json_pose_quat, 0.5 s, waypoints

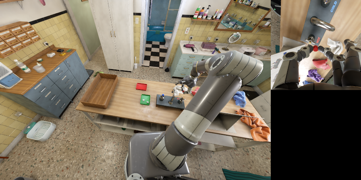R 539 -355 239, 0 0 -100, 100 8 0, 14, tips 0 -20 176, 30 99 175, 0 16 178, -30 99 175. Base. Camera 15 152 925, 63 -4 -77, -7 -100 0
{"arm": {"position": [0.539, -0.355, 0.239], "rotation": [0.003, 0.679, 0.734, 0.000], "gripper": 0.014, "thumb": [0.000, -0.020, 0.176], "index": [0.030, 0.099, 0.175], "middle": [0.000, 0.016, 0.178], "ring": [-0.030, 0.099, 0.175]}, "base": [0.000, 0.000, 0.000]}

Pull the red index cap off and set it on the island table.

{"arm": {"position": [0.635, -0.302, 0.229], "rotation": [0.002, 0.793, 0.609, 0.000], "gripper": 0.001, "thumb": [0.000, -0.005, 0.170], "index": [0.030, 0.095, 0.176], "middle": [0.000, -0.007, 0.168], "ring": [-0.030, 0.095, 0.176]}}
